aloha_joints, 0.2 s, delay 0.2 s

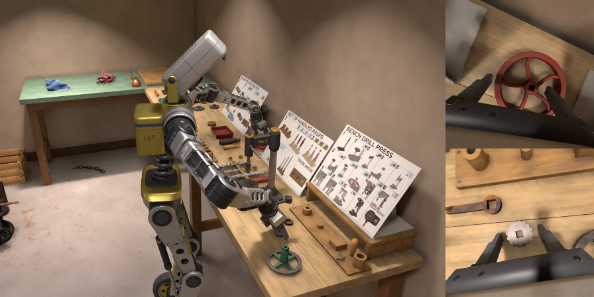R joints 61 68 -98 110 -135 40 43, 427 -285 20, 42 14 -89, 33 -94 0, 72. L joints 72 56 -99 45 -85 46 13, 547 559 50, 32 13 -94, 38 -93 0, 110. Torso joints 463. Base. Camera 14 -1520 1005, 13 89 -44, 99 -14 1
[1.265, 0.973, -1.732, 0.789, -1.483, 0.805, 0.232, 1.00, 1.061, 1.189, -1.714, 1.920, -2.360, 0.698, 0.752, 0.65, 0.463, 0.000, 0.000, 0.000]

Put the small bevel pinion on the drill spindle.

[1.265, 0.973, -1.732, 0.789, -1.483, 0.805, 0.232, 1.00, 1.054, 1.180, -1.713, 1.908, -2.363, 0.691, 0.752, 0.35, 0.463, 0.000, 0.000, 0.000]
